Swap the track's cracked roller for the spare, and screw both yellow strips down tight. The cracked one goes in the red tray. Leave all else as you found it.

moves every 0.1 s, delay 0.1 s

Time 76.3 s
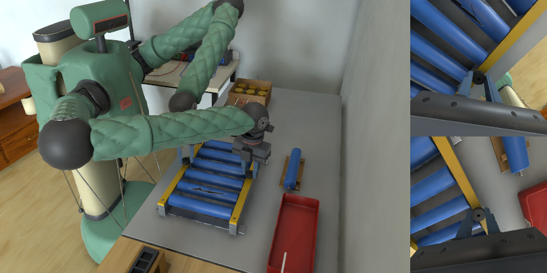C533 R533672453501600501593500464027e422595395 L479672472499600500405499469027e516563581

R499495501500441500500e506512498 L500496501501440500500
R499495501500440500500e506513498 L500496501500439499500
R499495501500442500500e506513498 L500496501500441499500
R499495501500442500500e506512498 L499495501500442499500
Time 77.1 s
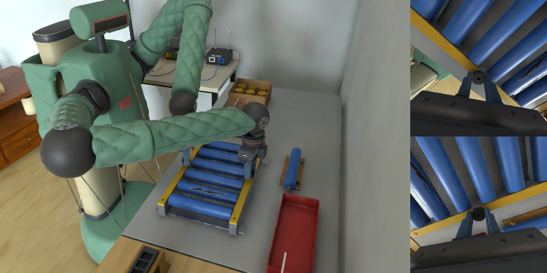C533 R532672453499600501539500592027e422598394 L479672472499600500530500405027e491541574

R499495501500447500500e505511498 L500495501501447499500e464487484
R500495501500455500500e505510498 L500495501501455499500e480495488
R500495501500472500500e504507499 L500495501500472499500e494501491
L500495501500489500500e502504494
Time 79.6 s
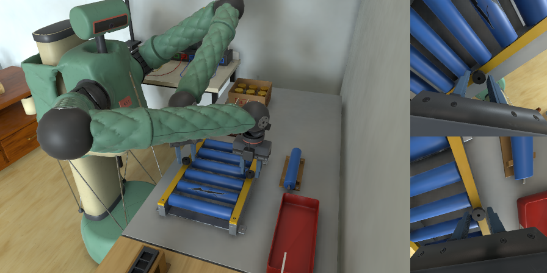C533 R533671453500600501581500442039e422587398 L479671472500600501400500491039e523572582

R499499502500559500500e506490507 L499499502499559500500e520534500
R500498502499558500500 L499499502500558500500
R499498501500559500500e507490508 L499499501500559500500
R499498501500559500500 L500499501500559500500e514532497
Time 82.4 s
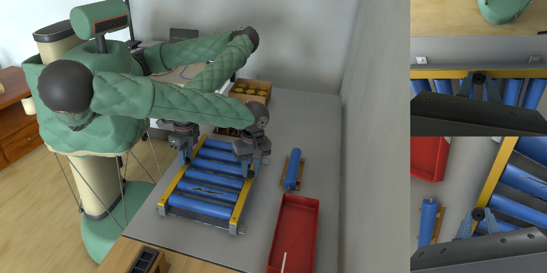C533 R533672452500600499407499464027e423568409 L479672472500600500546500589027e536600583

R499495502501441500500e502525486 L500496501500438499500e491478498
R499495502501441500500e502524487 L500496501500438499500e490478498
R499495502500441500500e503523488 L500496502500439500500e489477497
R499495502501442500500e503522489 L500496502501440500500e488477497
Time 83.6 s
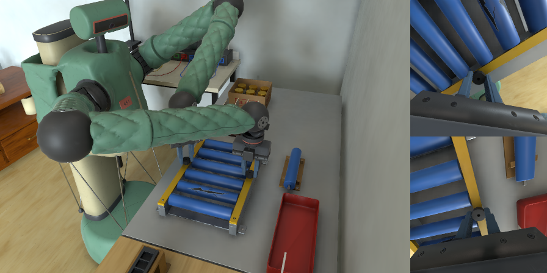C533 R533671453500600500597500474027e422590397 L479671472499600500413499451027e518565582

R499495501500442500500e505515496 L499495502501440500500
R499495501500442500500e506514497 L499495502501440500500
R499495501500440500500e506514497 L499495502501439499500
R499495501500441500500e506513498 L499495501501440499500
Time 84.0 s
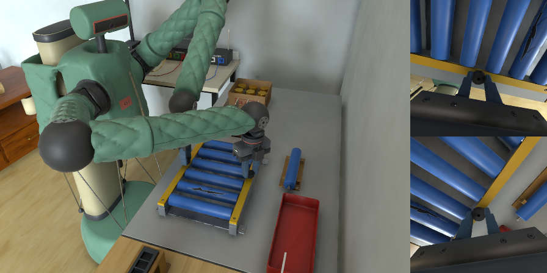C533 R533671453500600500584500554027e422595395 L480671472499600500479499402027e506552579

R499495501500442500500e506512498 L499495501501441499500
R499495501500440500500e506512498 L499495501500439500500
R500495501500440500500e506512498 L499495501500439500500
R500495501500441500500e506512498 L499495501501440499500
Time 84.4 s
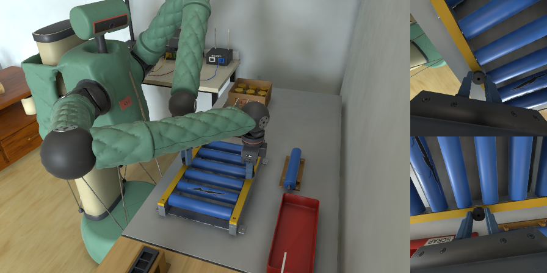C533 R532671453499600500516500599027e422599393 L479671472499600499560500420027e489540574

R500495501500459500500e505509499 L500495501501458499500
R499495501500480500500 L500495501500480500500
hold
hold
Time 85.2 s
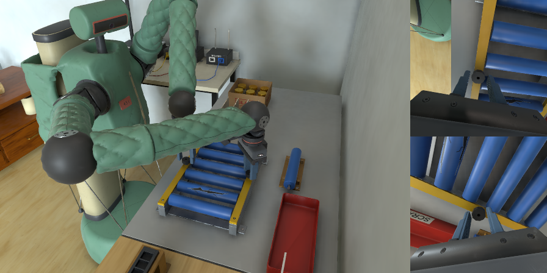C533 R532670452500600500468500595039e423601393 L480670472500600500591500458039e474533569

L499500501500501500500
R500500501500517500500 L500500501500517500500
R500499501500539500500e504498502 L499499501500540500500
R500498502500555500500 L500499502499555500500
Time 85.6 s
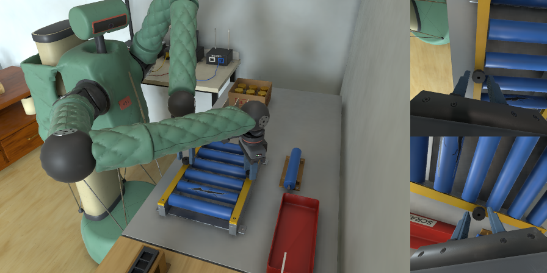C533 R532670452500600500484500599039e423601393 L479671472500600500583500444039e476534570

R500499502500558500500e503495503 L500499502499558500500
R499498501500559500500e503496503 L499499502500558500500
R498498501500559500500 L498499501500558500500
R499498501500558500500e504493503 L499499500500558500500e543536504
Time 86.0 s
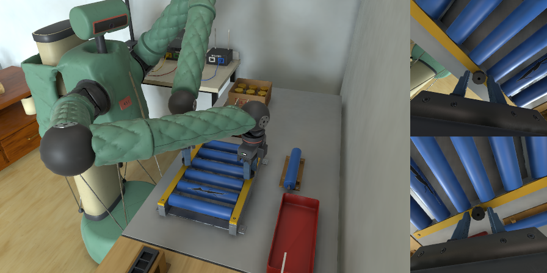C533 R533671453500600501562500579039e422597394 L480671472500600500515500401039e495544576

R499498501500558500500 L499499501500558500500
R499499501500560500500e505494504 L499499501500560500500
R500498502500560500500 L499499502500559500500
R500499502500560500500e505493504 L499499501500559500500e532539502
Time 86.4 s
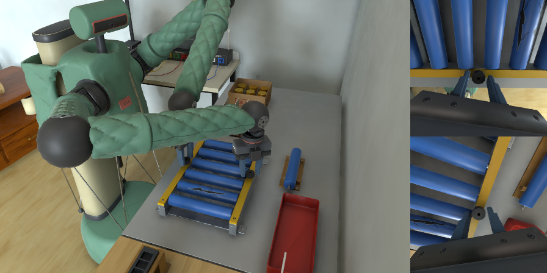C533 R532671453500600501600500507039e422593396 L479671472500600500437500423039e510557580

R500498501500558500500 L500498501499558500500
R498498500500559500500e504492505 L499499501500559500500e526537500
R499498501500558500500 L499499502500558500500
R499498502500559500500e506491506 L499499501500559500500e521535499
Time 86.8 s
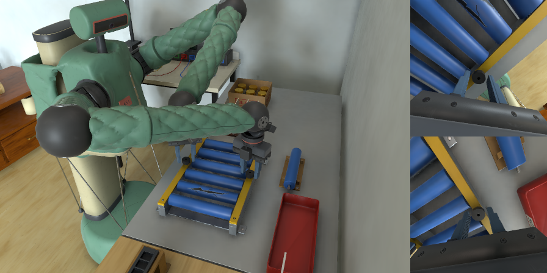C533 R533671453501600501565500424039e422586398 L479671472500600500400500505039e524573582

R500498502500558500500 L500499501500559500500
R500498501500559500500e507489508 L499499501500560500500e517534498
R499498501500559500500e507489508 L499499501500558500500
R499499501500559500500 L499499501500558500500
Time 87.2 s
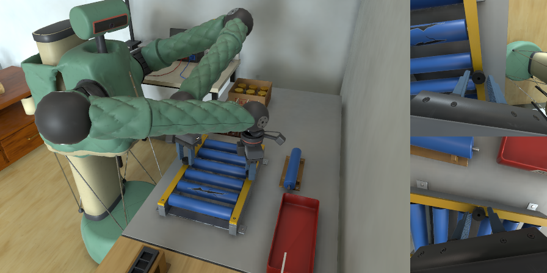C533 R533671453501600500498501400039e422581401 L479671472500600500429500571039e529582583

R499499501499558500500e509486511 L500499501500558500500e512530498
R500498501499559500500 L500500502500560500500
R499498501500559500500e509486512 L500499502500559500500e510528498
R500497501500559500500 L499499501500559500500
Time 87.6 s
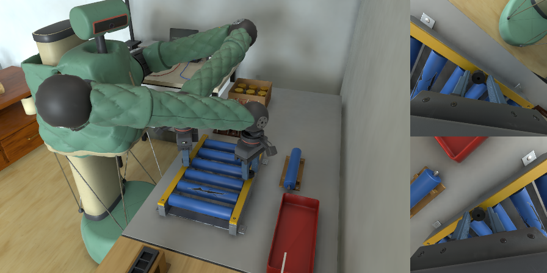C533 R533671453501600499418500443039e423572406 L480671472500600500515500599039e535595583

R499499501500559500500e510484514 L499499501500559500500e507525497
R499498502500559500500 L499499501500559500500
R499499501500560500500e511483517 L499498501500559500500
R499498501500559500500 L499499501500559500500
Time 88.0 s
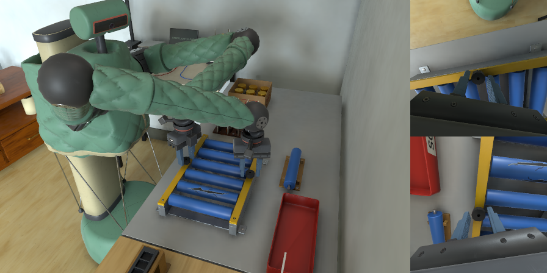C533 R532671453500600500401500513039e424565411 L480671472500600500577500563039e537602583

R499498501500548500475e512486516 L499499501500548500475e504518497
R499498501500527500500 L499499501500527500500
L499498501500508500500
R499499501
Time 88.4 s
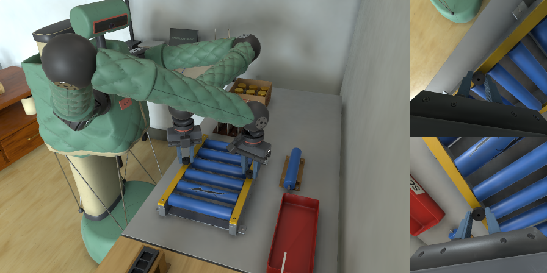C533 R533671453500600500422500562028e425558418 L479672472500600500599500514028e538608583

R499499501500500501500
hold
hold
hold
R499498501500477500500 L500497501500476500500
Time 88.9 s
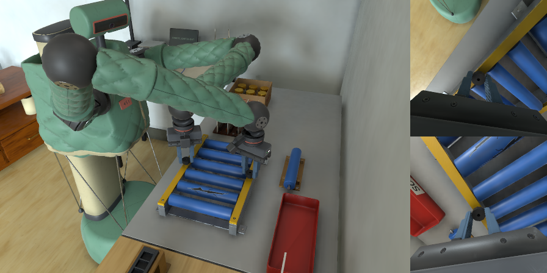C533 R533671453500600499422500562028e425558418 L479672472500600500599500514028e538608583

R499498501500453500500e501526480 L500496501500453500500e497489500
R499497501500441500500 L500496500500440500500e495483500
R499496501500440500500 L500495501500439499500e494480500
R499496501500442500500 L500495501500440499500e494482500
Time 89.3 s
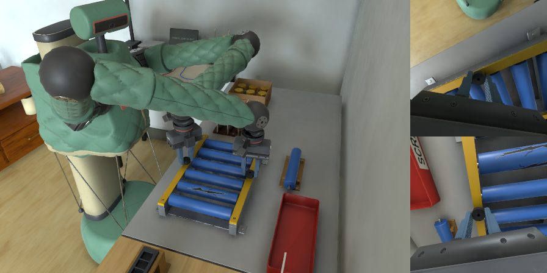C533 R533671453500600499401500515028e424564412 L479672472499600501579500562027e537603583

R500496502500441500500 L500495502500439499500e493481499
R500496502500441500500 L500495502500439499500e492479499
R500496502500440500500 L500495502500439499500
R499496502500440500500e504524488 L500495501501439499500
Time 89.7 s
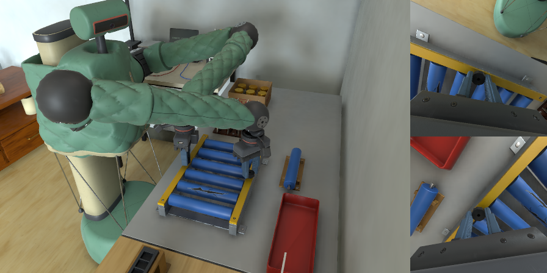C533 R533671453500600499422500438028e423573406 L479672472499600500507500600027e534594583

R499496501500441500500e503524488 L500495501501439499500
R499496501501442500500e503522489 L500495501501441499500
R499496501501441500500e504521491 L500495502501440499500
R499496502500442500500e504520492 L500495502501441500500
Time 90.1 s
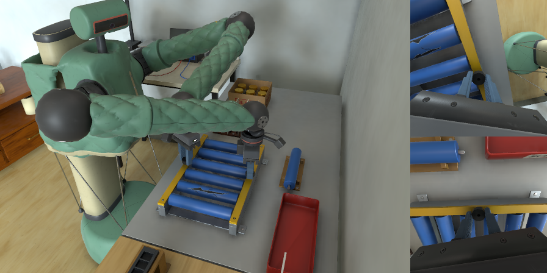C533 R533671453500600500495500400028e422581401 L479672472499600500428500570027e530584583

R499496502500440500500e505520493 L500495502500439500500
R499496502500440500500e505518493 L500496502501439500500e481472494
R499496501500440500500e505517494 L500496502501439500500
R499496501500442500500e505516495 L499496501501441500500
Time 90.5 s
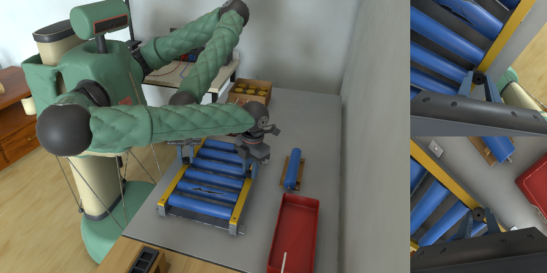C533 R533671453500600500571500430028e422588398 L479672472499600500400499492027e523572582

R499496501500440500500e505516496 L499496501501439500500
R499496501500442500500e505515496 L499496501500441500500
R499496501500442500500e505515496 L499496502500441500500
R499496502500441500500e506514497 L500496502500440500500
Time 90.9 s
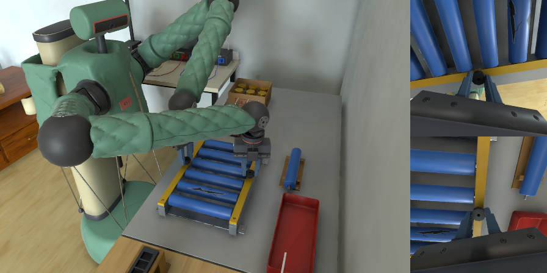C533 R533671453500600500600500505028e422593396 L479672472500600500439499420027e512559580

R499496501500440500500e506514497 L499496501501439500500
R499496501500440500500e505513497 L499496501501439500500
R499496501500441500500e505513497 L499496501500441500500
R499496501500441500500e506513498 L499496501500440500500
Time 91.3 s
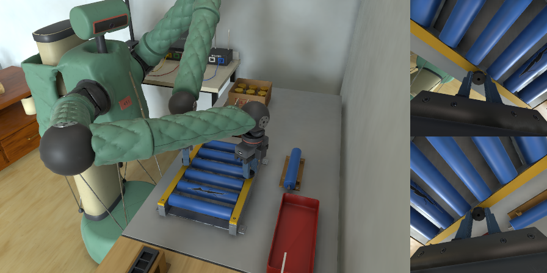C533 R533671453500600500564500577028e422597394 L479671472500600500520500402027e497545576

R499496501500441500500e505512498 L500496501501440500500
R499496501500442500500e505512498 L500496501501441500500
R499496501500457500500 L500496501501457499500
R499496501500481500500 L500496501501481499500
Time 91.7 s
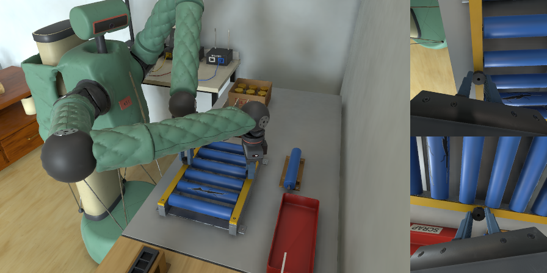C533 R533671453500600500485500599028e422601393 L479671472500600499587500451027e478535570

hold
hold
R500496502499500500512 L500496501500501500512
hold
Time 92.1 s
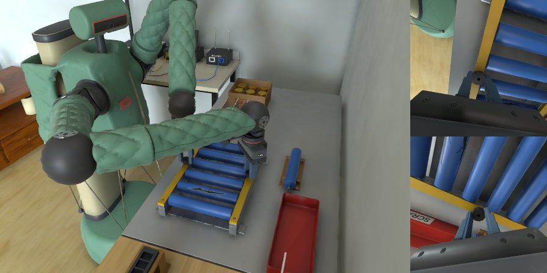C533 R532671453499600500468500595027e422602393 L479671472500600500594500467027e474533569

hold
hold
R500499501500501500500 L499499502500501500500
R500500501500517500500 L499499502500517500500
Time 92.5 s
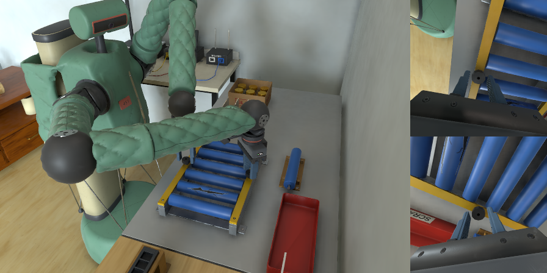C533 R532670453500600500468500595039e423601393 L479671472500600500594500466039e474533569

R499499501500539500500e502499501 L499499501500539500500
R500498501500553500500 L500499501500554500500
R500499501500558500500e502496502 L500499501499559500500
R499498501500558500500 L499499502499558500500
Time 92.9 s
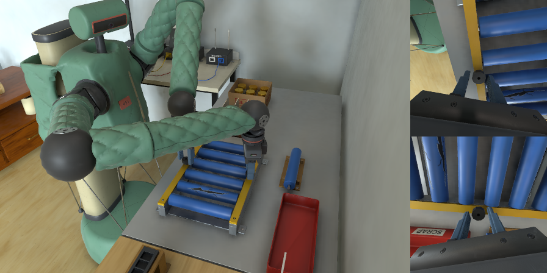C533 R533671453500600500513500599039e423599393 L479671472500600500569500428039e485538573

R498499501500559500500e501495502 L499499502500558500500
R499498501500559500500 L499498501500558500500
R499499501500559500500e504495503 L499498500500558500500
R500498501500560500500 L499499501500559500500e537538502
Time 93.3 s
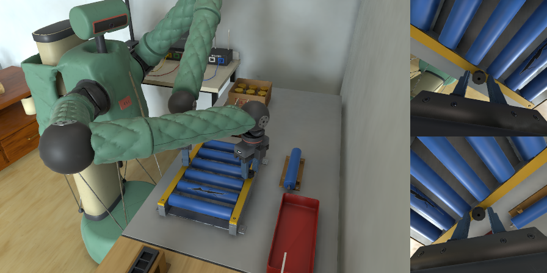C533 R532671453500600501582500557039e422595395 L479671472500600500494500400039e503550578

R499498502500558500500 L499499501500558500500
R499497502500559500500e504491505 L499499501500559500500
R499498502500558500500 L500499502499559500500
R500499501500558500500e505492505 L500499502499558500500e525536500
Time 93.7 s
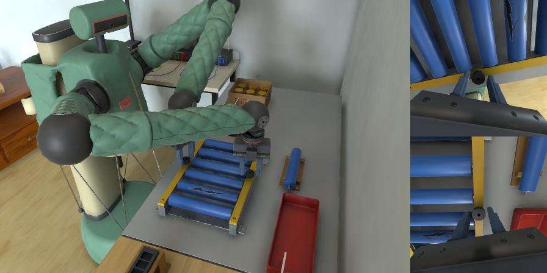C533 R532671453500600501597500476039e422591396 L479671472500600500421500439039e517564581

R500499501500559500500 L499499502500558500500
R499498501500559500500e505491506 L499499501500558500500
R499498501500558500500 L499499501500558500500
R500498501499558500500e507490507 L499499501500559500500e516533498
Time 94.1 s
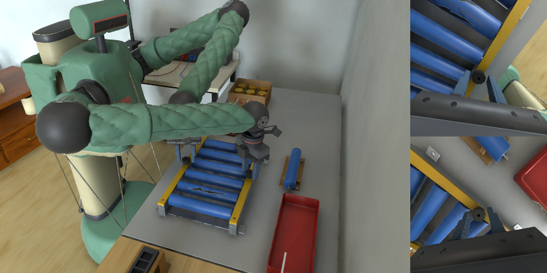C533 R532671453501600501539500408039e422584399 L480671472500600500404500527039e528579583

R499498501499559500500 L499499501500560500500
R499499501500558500500e507488509 L500499501500558500500
R499498501500560500500 L500499501500559500500e513530498
R500498501500559500500e509487510 L499499501500558500500
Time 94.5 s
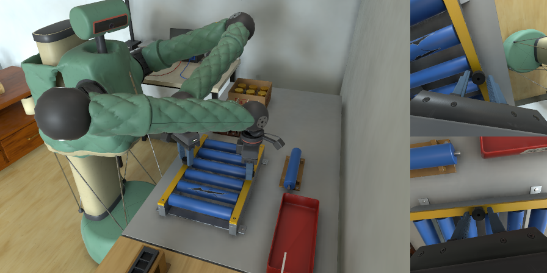C533 R533671453501600500457500410039e422577403 L480671472500600500456500590039e533590583

R499498501500558500500 L499499501500558500500
R499499501500559500500e509485513 L499499501500559500500
R499498502500558500500 L500498501500558500500e508525498
R500498502500560500500 L499499502500560500500
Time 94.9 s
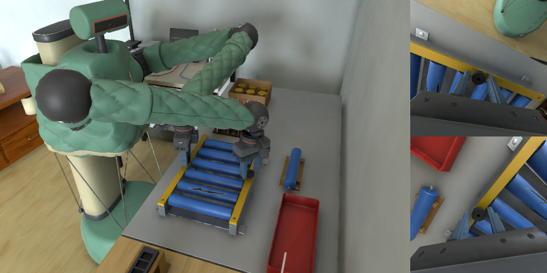C533 R533671453500600500405500470039e423569408 L480671472500600500536500593039e536600583

R499498501500560500500e512482518 L499499501500560500500e506523497
R499498501500559500500 L499499501500560500500
R499499501500549501475e512487515 L499498500499549500475
R500498501500526501500 L499499502500526500500
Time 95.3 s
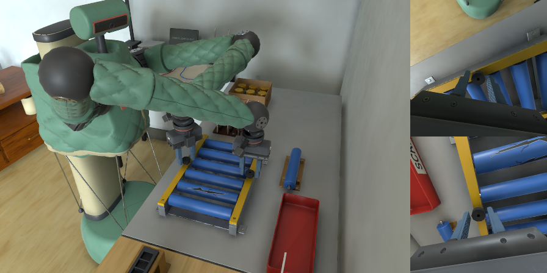C533 R532671453500600500410500543039e424561414 L480671472500600500590500544039e538605583

hold
hold
hold
R499498501499500500500
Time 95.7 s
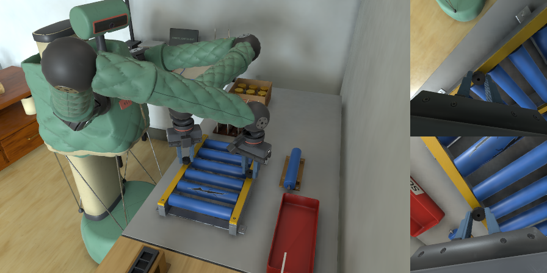C533 R533671453499600500422500562028e425559417 L479671472500600500597500523028e538608583

hold
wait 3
R499498501500477500500 L500498501500477500500
R499497501500453499500e501525482 L500497501500453500500e496488499
R499496501500442499500 L500497501500442499500
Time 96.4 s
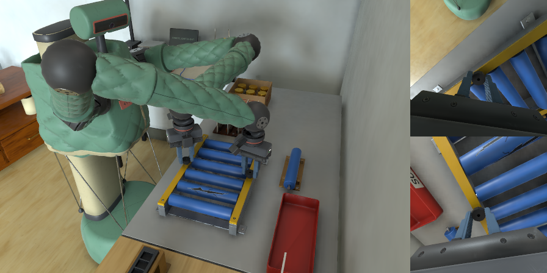C533 R533671453499600500407500536028e424562414 L479671472500600500586500551028e538605583

R499496501500440499500e501529480 L500496501500440499500
R499495501499442500500e502528482 L500496501500441500500
R500495501500441500500e502527483 L500496501500440499500
R500495501500441499500e502525486 L500496501500440499500
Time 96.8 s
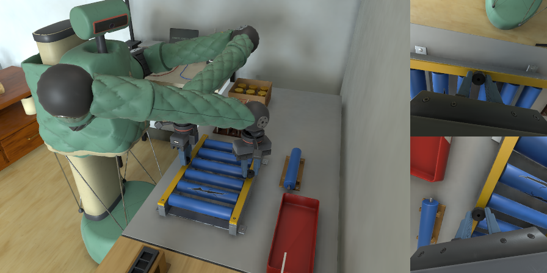C533 R533671453500600499407499464028e423570408 L479671472499600500530500595028e536599583

R500495501500441499500e502523487 L500496501500441499500e491479499
R500495501500442499500e503523489 L500496502500441500500e490479498
R500495501500441500500e503522489 L500496502500440500500e489478498
R500495501500441500500e503521490 L500496502501440499500e488478497
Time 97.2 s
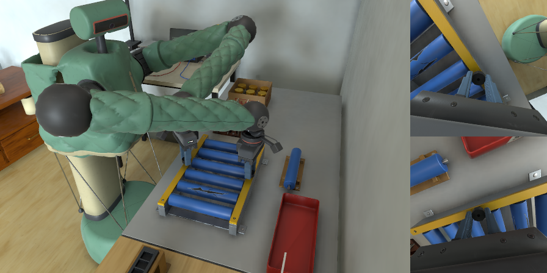C533 R533671453500600500464500407028e422578403 L479671472499600500449500586028e532589583

R499495501500441499500e503520491 L500496502501440499500e487477496
R499496501500440499500e504519492 L500496502501440500500e486476496
R499496501500440500500e504519493 L500496502500440500500e484475496
R500496502500441500500e506518494 L500496502501440500500e482475495
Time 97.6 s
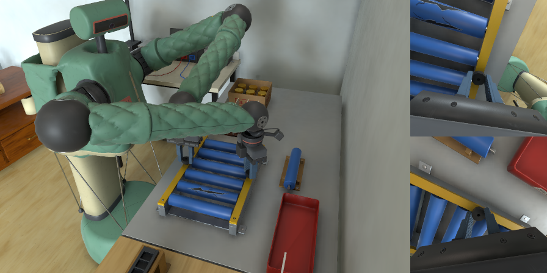C533 R533671453501600500554500416027e422586398 L479671472500600500401500510028e525575583

R500496502500440500500e505518494 L500496502501439500500e480474494
R500496502500440500500e506516495 L499496502500440500500e479473493
R499496502500441500500e505516495 L499496502500441500500e477474492
R499496502500441500500e505515496 L499496502500441500500e474473491
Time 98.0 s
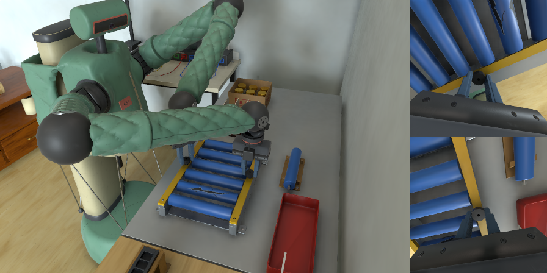C533 R533671453500600500597500474027e422591396 L480671472500600500420499440028e519566582

R499496502500441500500e506515497 L499497501500441500500
R499496502500440500500e506514497 L499497501501440500500
R499496502500441500500e506514497 L499497501501441500500
R499496502500441500500e506514497 L499497501500441499500
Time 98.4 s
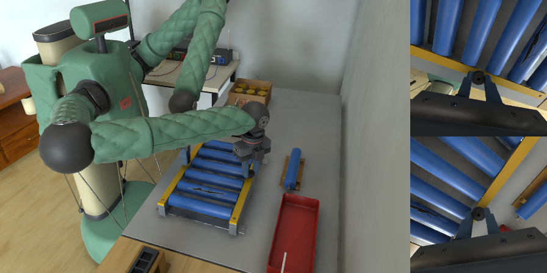C533 R533671453500600501584500554027e422596395 L479671472499600500491500400027e506552579

R499496502500441500500e506512498 L500497501500441499500
R499496502500440500500e505512498 L500497501501440500500
R499496502500441500500e505511498 L500497502501442500500
R499496501500442500500e505512498 L500497501501442500500
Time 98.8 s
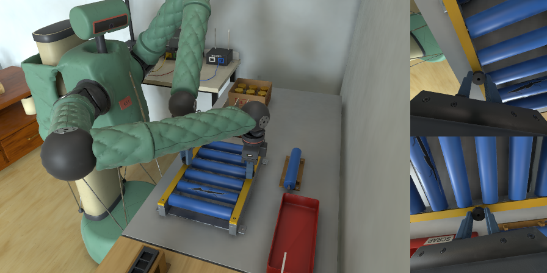C533 R533671453500600500516500599027e422600393 L479671472499600499569500427027e489540574

R499496501500458500500e504508499 L500497501501458499500
R499496501500480500500e504505500 L500497501501480499500
hold
hold
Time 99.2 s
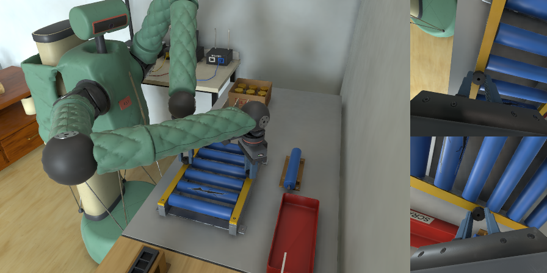C533 R533671453499600500468500595027e423602393 L479671472500600500595500468027e475534569

R499496501500501500512 L500497501500501500512
hold
hold
hold
hold
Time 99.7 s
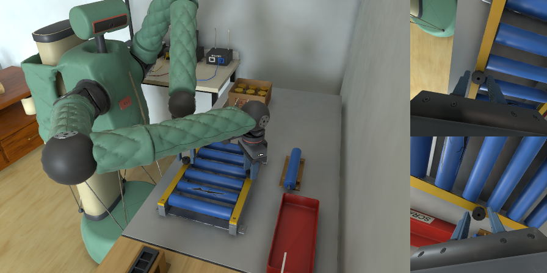C533 R532670452500600500468500595039e422602393 L479671472500600500595500468039e475533569

R500499502500516500500 L500499502500516500500
R500499502500538500500e504498502 L499499502500538500500
R500498502499553500500 L500499502500552500500
R500499501500558501500e502496502 L500499501500557500500
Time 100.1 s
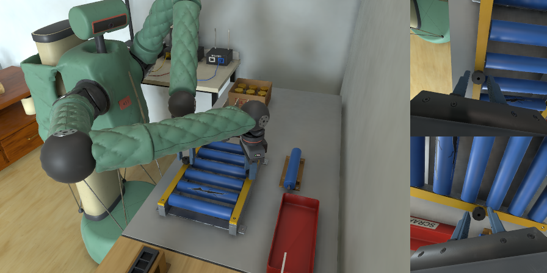C533 R532670453500600500491500600039e423601393 L479671472500600500584500446039e481536571

R499498501500558500500 L499499501500558500500
R498499501500557500500e502497502 L498499501500556500500
R499498501500557500500 L499498501499556500500
R499499501500557500500e503495503 L499498501499557500500
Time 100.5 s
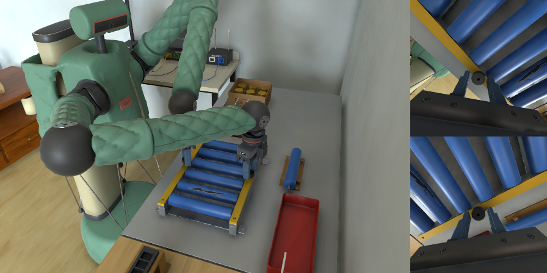C533 R533671453500600500567500574039e422597394 L480671472500600500519500402039e499547577

R500498501500558500500 L499499501500557500500
R499499502500558500500e504494503 L499499501500557500500e533537501
R499498501500557500500 L499499501500555500500
R499499501500558500500e505493504 L499499502500556500500
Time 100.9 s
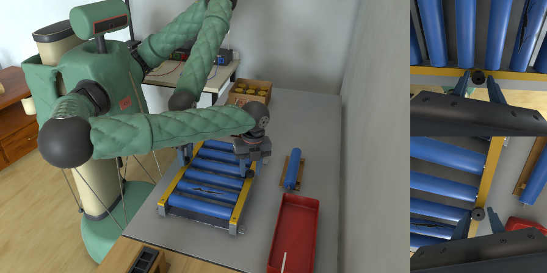C533 R533671453500600501600500503039e422593396 L479671472500600500442500418039e513560580

R500498502500558500500 L499500502500557500500
R500498502500558500500e505492505 L500499501499558500500e524536500
R499498501499557500500 L500499501499557500500
R499498501500559500500e505491506 L499499501500558500500
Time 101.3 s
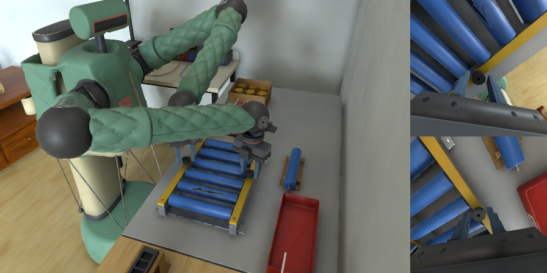C533 R533671453500600501570500429039e422588398 L480671472500600500401500484039e523572582

R499498501500556500475 L499499501500556500475
R499498501500536500500 L499499501500535500500
R499498501 L499498501500513500500
L500499501500502500500
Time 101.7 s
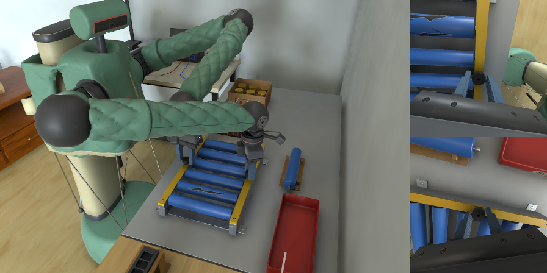C533 R533671453501600500506500400029e422582400 L479671472500600500415500553029e530583583

hold
hold
R499497501500477500500e505513496 L500498502500479500500e495492497
R499497501500454500500 L500497502500458500500
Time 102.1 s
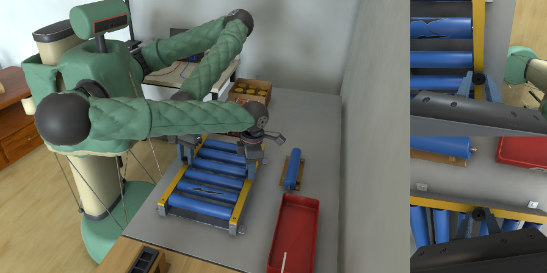C533 R533671453501600500506500400028e422582400 L479671472500600500415500553028e530583583

R499496501500442500500e505520493 L499496501500447500500
R499495501499441500500e505519494 L500496502501446500500
R499495501500441500500e505518494 L500496502501446500500
R499495501500442500500e505516495 L500496502500446500500
